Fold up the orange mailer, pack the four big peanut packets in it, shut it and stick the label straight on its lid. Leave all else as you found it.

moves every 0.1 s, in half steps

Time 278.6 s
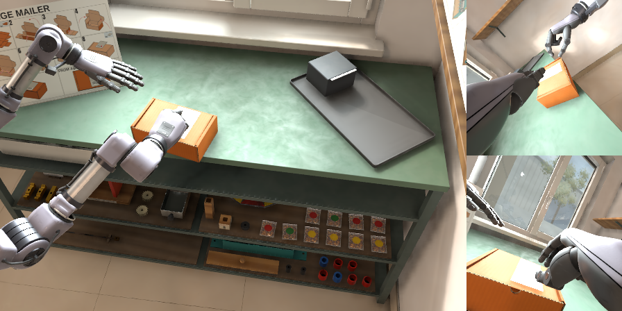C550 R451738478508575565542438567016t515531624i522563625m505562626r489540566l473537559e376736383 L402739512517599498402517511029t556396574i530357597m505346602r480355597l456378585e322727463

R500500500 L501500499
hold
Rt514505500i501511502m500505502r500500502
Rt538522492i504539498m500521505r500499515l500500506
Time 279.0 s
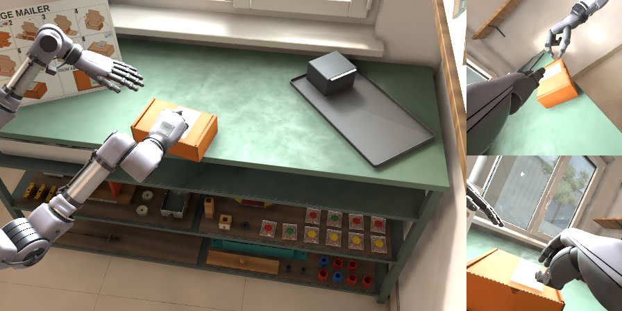C550 R451738478508575565541438567017t517532624i522565626m505563626r489540566l473537559e376736383 L402739512517599498402517511029t556396574i530357597m505346602r480355597l456378585e322727463

Rt549540477i506562486m500562497r499525547l499507528
Rt536553462i507565472m500574484r494576548l492543544
Rt505554457i504538479m500564474r492598520l484578524
Rt487538470i502516488r492583485l484577497
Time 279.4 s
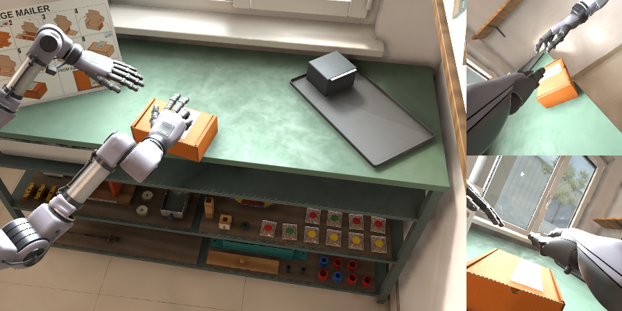C550 R451738478508575565541438567037t569585589i529635605m505638616r484605621l466575605e376736383 L402739512517599498402517511029t556396574i530357597m505346602r480355597l456378585e322726463

Rt491515489i501506495m500508493r497531485l492539488
Rt495500501i499493507m500492506r499507494l498509494
Rt498485510i496464523m500453520r502476514l501493505
Rt489472512i493430527m500411500r506433512l508462513
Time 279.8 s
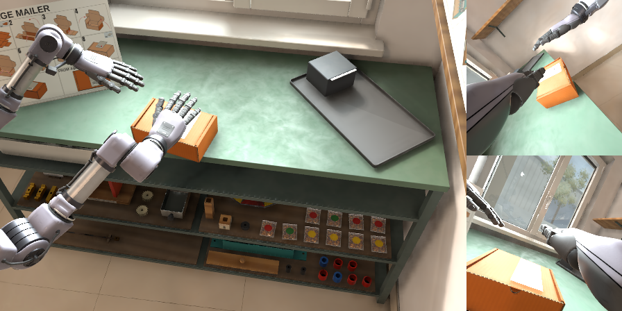C550 R451738478508575565541438567018t557598580i528629611m505635617r481634607l457614593e376736383 L402739512517599498402517511029t556396574i530357597m505346602r480355597l456378585e322726463

Rt478460508i492421514m500411468r508407479l515429493
Rt468456497i495445502m500442452r506427453l514432467
Rt474468493i498475497m500481466r502467454l508460457
Rt486484495i499494498
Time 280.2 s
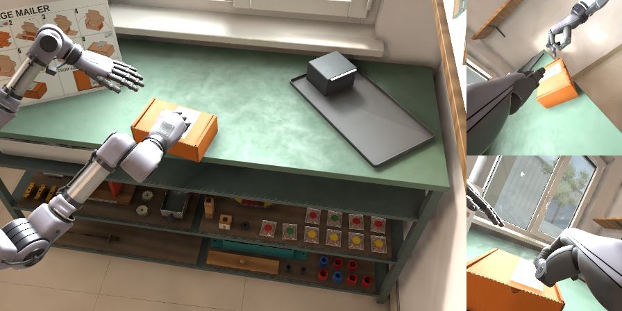C550 R451738478508575565541438567000t530551587i521548625m505544581r489540575l473538570e376736383 L402739512517599498402517511029t556396574i530357597m505346602r480355597l456378585e322726463

Rt491494494i500499500m500499494r500499493
R500502503t496498497m500500496r500500495l500500497
R501518510499502501500i500496499
R502534520
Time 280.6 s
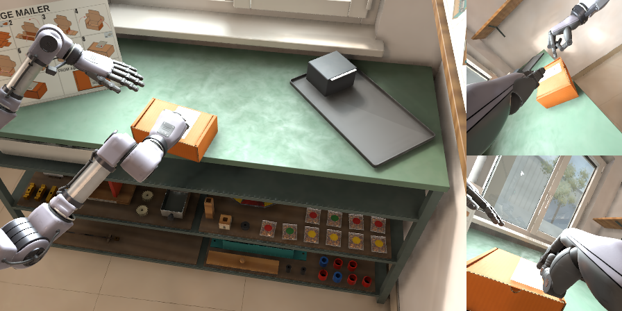C550 R452739478508576565542439567000t521545580i520548625m505543575r489540567l473537560e376736384 L402739512517599498402517511029t556396574i530357597m505346602r480355597l456378585e322727463

R500540524501502501500t500499500i500499500
R500540521
R501534513500502500500
R501526507
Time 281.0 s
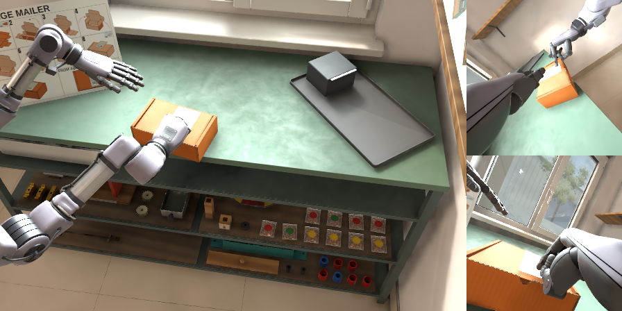C550 R452748483508576565543439566000t521544580i520546624m505543574r489540566l473537560e376735385 L402739512517599498402517511029t556396574i530357597m505346602r480355597l456378585e322727463

R501516504
R501510501
R501510501
R500514500
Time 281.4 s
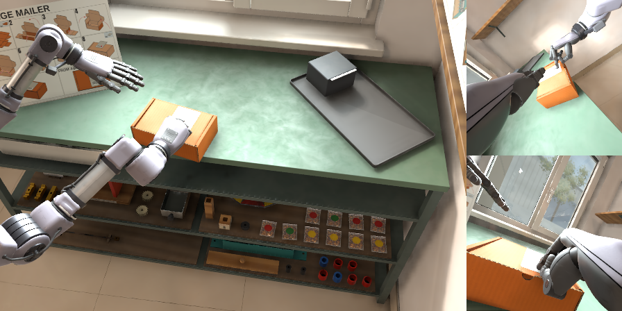C550 R452750484508575565543438566000t521544580i520546624m505543574r489540566l473537560e376735385 L402739512517599498402517511029t556396574i530357597m505346602r480355597l456378585e322726463

Ri500502501
hold
hold
hold
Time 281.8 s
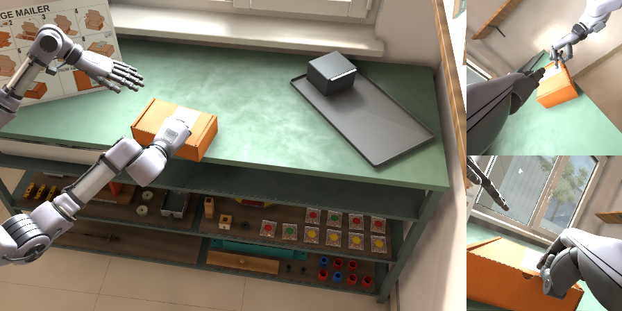C550 R452750483508575565543438565000t521544580i520547625m505543574r489540566l473537560e376735385 L402739512517599498402517511029t556396574i530357597m505346602r480355597l456378585e322727463

R500514500
R500516500496500501500
Ri500501500
R500514500
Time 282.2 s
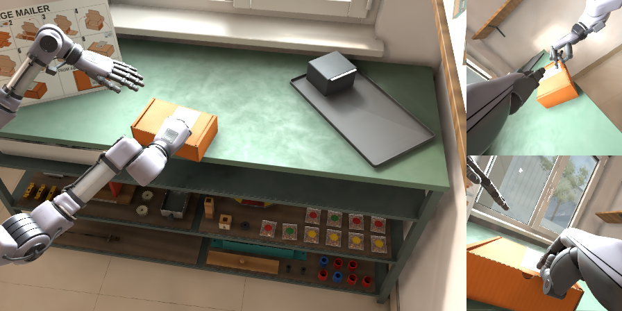C550 R452750483508576565544439566000t521544580i520548625m505543574r489540566l473537560e376735385 L402739512517599498402517511029t556396574i530357597m505346602r480355597l456378585e322726463

R499506499i500499500
R499498499i500499500
R499488501i500497499
R501480504i500499500
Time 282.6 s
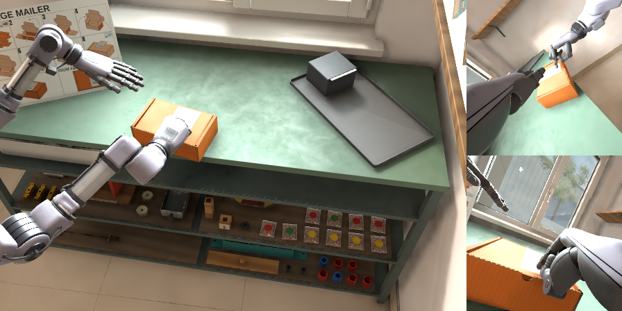C550 R452749483508576564544440567000t521544580i520547624m505543574r489540566l473537560e376735386 L402739512517599498402517511029t556396574i530357597m505346602r480355597l456378585e322727463

R506478519496502501500
R512484535493506504500
R518496543494508503500
R515510540496506501500i500499500
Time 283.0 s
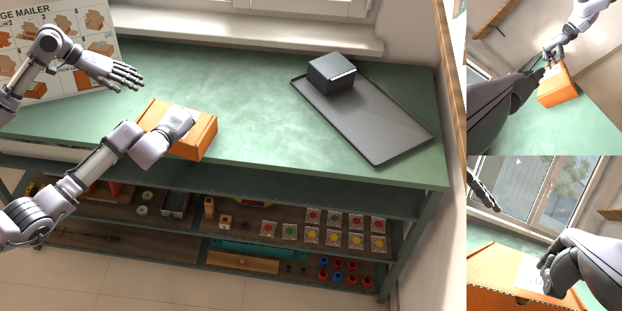C550 R455747491509579561548443567000t521544580i520548625m505543574r489540566l473537560e379727391 L402739512517599498402517511029t556396574i530357597m505346602r480355597l456378585e322727463

R507516523497504503500
R503516506
R500514500
R500514500
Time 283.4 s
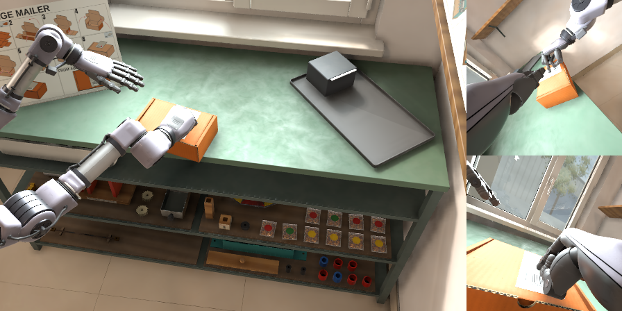C550 R456750493509580560549444567000t521544580i520546624m505543574r489540566l473537560e381724393 L402739512517599498402517511029t556396574i530357597m505346602r480355597l456378585e322727463

R500514500
R499518499i500502501
hold
hold
R499518499497500500500i500502501
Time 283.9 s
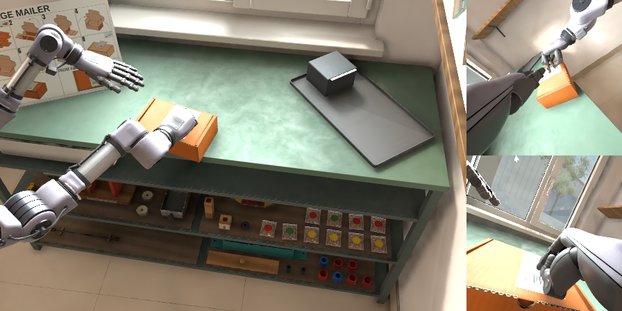C550 R456750493509579561549443566000t521544580i520546624m505543574r489540566l473537560e381724393 L402739512517599498402517511029t556396574i530357597m505346602r480355597l456378585e322726463

hold
R499508499i500502501
R499500499
R500490500
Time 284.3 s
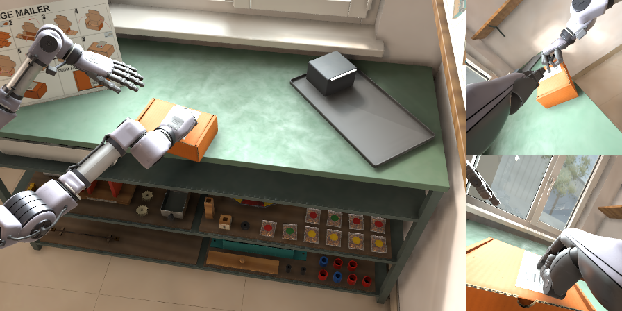C550 R456749492509580560549444567000t521544580i520548625m505543574r489540566l473537560e380724393 L402739512517599498402517511029t556396574i530357597m505346602r480355597l456378585e322727463

R500482503
R505480514501504499500i500499500
R510486529503508497500
R510498534506510497500
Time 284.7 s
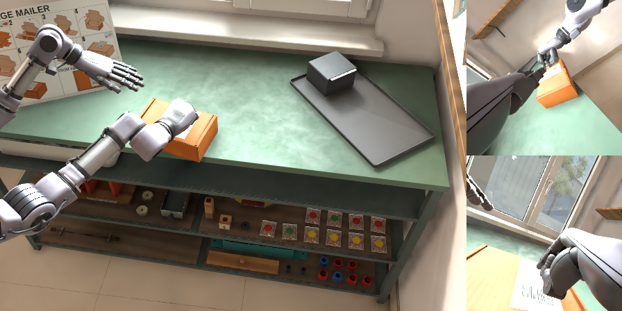C550 R457746497512579561551443564000t521544580i520547624m505543574r489540566l473537560e381720396 L402739512517599498402517511029t556396574i530357597m505346602r480355597l456378585e322727463

R511512530504508499500
R506516516501506499500
R504512504
R500516500
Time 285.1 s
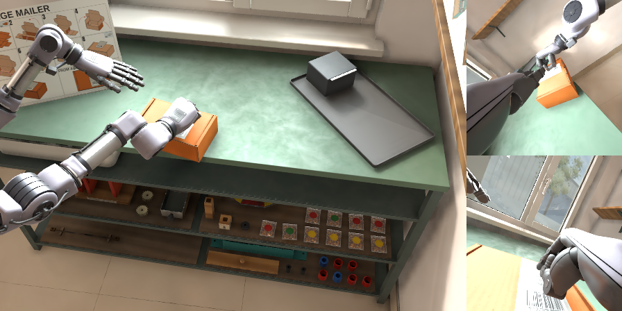C550 R459749500515578561553441562000t521544580i520546624m505543574r489540566l473537560e383714399 L402739512517599498402517511029t556396574i530357597m505346602r480355597l456378585e322727463

R500514500
R500512500
R499516499
R497518497
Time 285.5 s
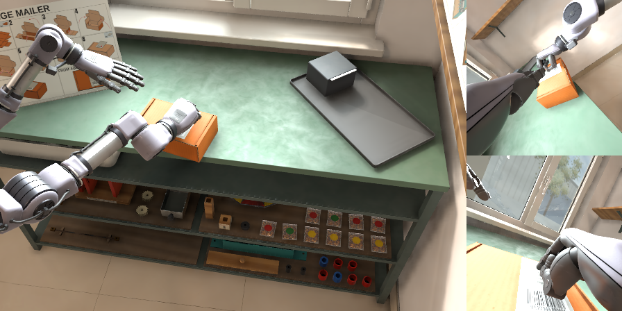C550 R459749500515577562552440561000t521544580i520546624m505543574r489540566l473537560e384713399 L402739512517599498402517511029t556396574i530357597m505346602r480355597l456378585e322726463

hold
Ri500502501
hold
Ri500503501
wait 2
R497504497i500501500 L492488497
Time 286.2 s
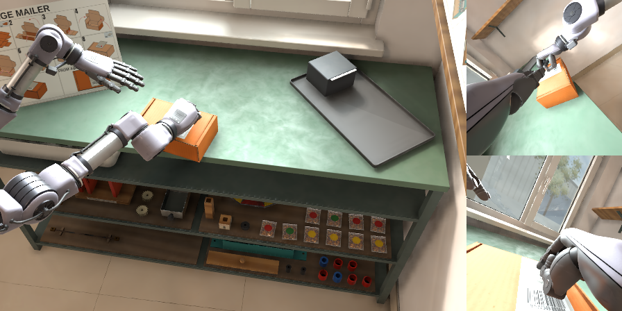C550 R459749500515577562552441561000t521544580i520548625m505543574r489540566l473537560e384714399 L402738512517599498402517511029t556396574i530357597m505346602r480355597l456378585e322727463

R496486496 L482476495
R499466490500498500500i500501500 L479474495
R502450482501496499500i500498500 L479476495500502500500
R505440463501494499500i500497499 L482474495
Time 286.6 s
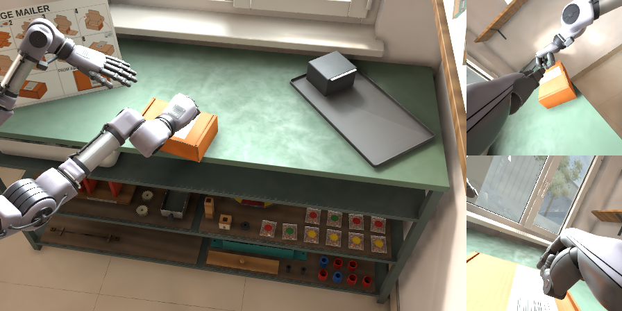C550 R459741497514577562551440562000t521544580i520548625m505543574r489540566l473537560e382718397 L397733511517599498402517512029t556396574i530357597m505346602r480355597l456378585e320728464

R504432445503492497500 L481474493
R508432434504490499500i500500501 L482474492
R510430427504488499500i500501500 L482474492
R513432421504488499500i500501501 L482474495
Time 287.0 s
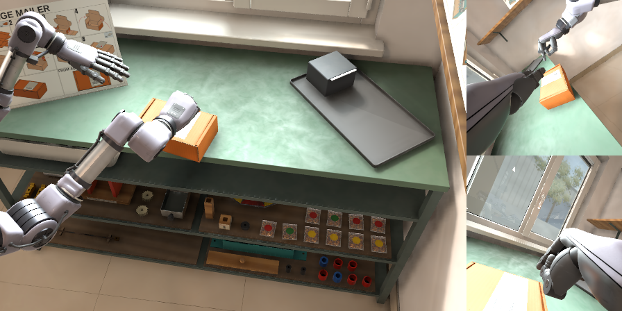C550 R460726482511575565545438564000t521544580i520546624m505543574r489540566l473537560e382727390 L393727509517598498402517512029t556396574i530357597m505346602r480355597l456378585e319728465

R516434416504488499500 L480474496500502500500
R516438416504488499500 L481474493
R514442420503488500500 L482476495
R510464451 L490486498
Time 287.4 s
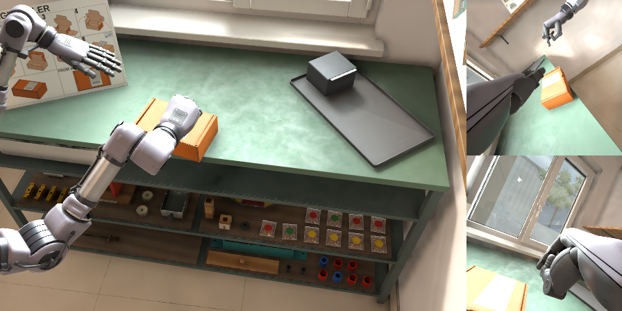C550 R463713465507574567540436566000t521544580i520547624m505543574r489540566l473537560e390730378 L389721508517598498402517513029t556396574i530357597m505346602r480355597l456378585e318728467

R504486483500496500500 L497496500
hold
hold
hold
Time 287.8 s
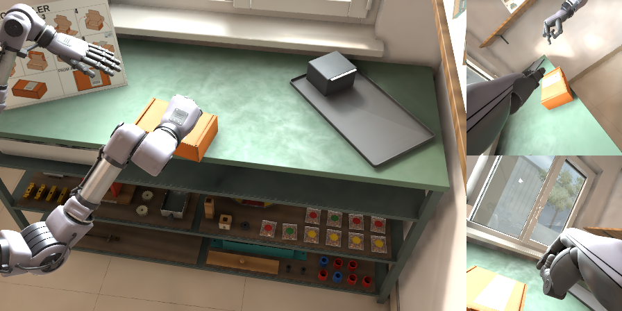C550 R463712464506574567539436566000t521544580i520547624m505543574r489540566l473537560e391730377 L389721508517599498402517513029t556396574i530357597m505346602r480355597l456378585e317728467

hold
hold
R503502500 L501500499
hold
hold
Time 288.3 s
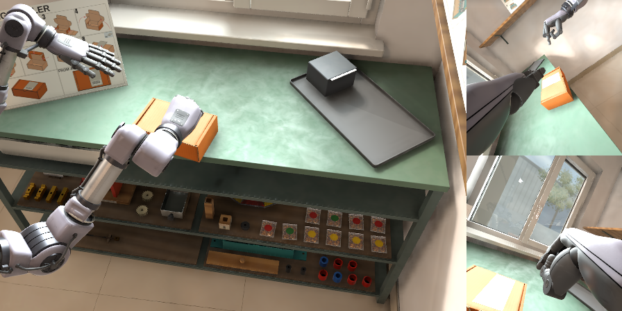C550 R463713464506574567539436566000t521544580i520547624m505543574r489540566l473537560e392730377 L389721508517599498402517513029t556396574i530357597m505346602r480355597l456378585e318728467

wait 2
Rt500500502i500503501
Rt499498517i502517504m500501511r500499505l500500501
Rt497481538i503535505m500512532r500502526l501498514
Rt495458541i504545501m500541547r498529551l499511538
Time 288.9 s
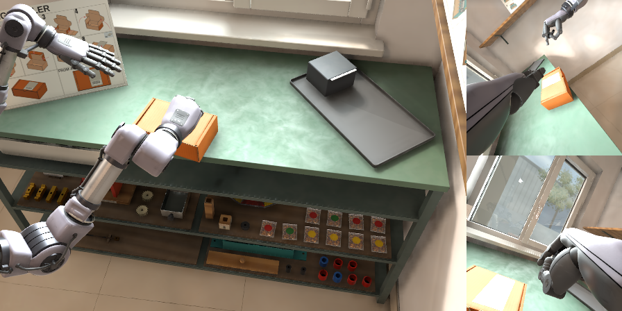C550 R463713464506574568539436566000t520542598i522563628m505544587r489538574l473536563e392730377 L389721508517599498402517513029t556396574i530357597m505346602r480355597l456378585e318728467

Rt495448526i504539497m500555539r496557550l492543547
Rt497463508i503527495m500546519r495558529l487563529
Rt499481498m500528503r496542506l490550507
Rt500493498m500513499r498519498l495524495
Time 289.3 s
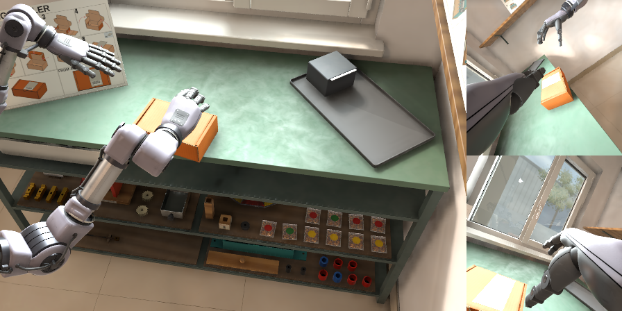C550 R463713464506574568539436566095t515492624i526605625m505600626r485598623l463592608e392730377 L389721508517599498402517513029t556396574i530357597m505346602r480355597l456378585e318728467

Rl498508497
hold
Rl499503499
Rl499502499
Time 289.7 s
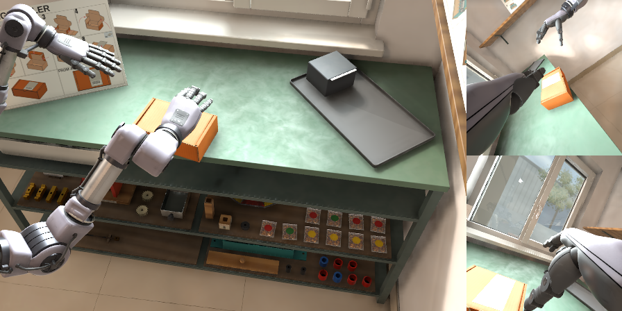C550 R463713464506574568539436566096t515488623i526606624m505606625r484606622l461600604e392730377 L389721508517599498402517513029t556396574i530357597m505346602r480355597l456378585e318728467

hold
hold
hold
hold
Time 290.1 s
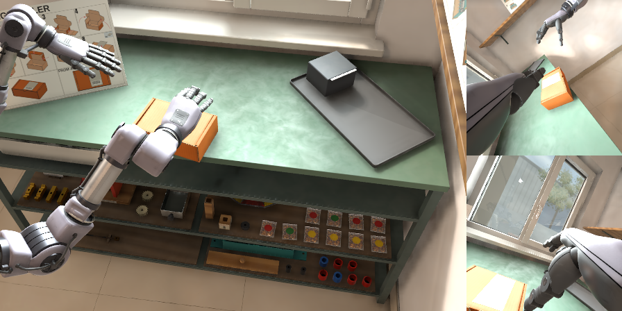C550 R463713464506574568539436566096t515488623i526606624m505606625r484606622l460602603e392730377 L389721508517599498402517513029t556396574i530357597m505346602r480355597l456378585e318728467

hold
hold
hold
hold
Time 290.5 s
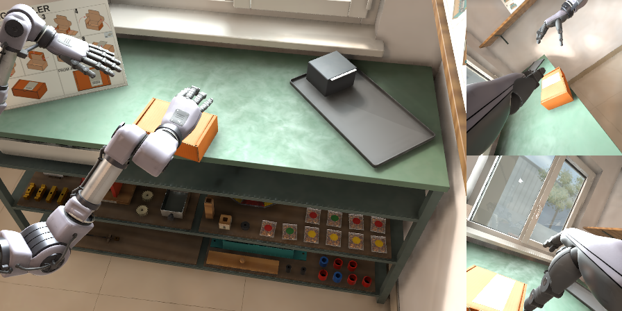C550 R463713464506574568539436566096t515488623i526606624m505606625r484606622l460602603e392730377 L389721508517599498402517513029t556396574i530357596m505346602r480355597l456378585e318728467

done
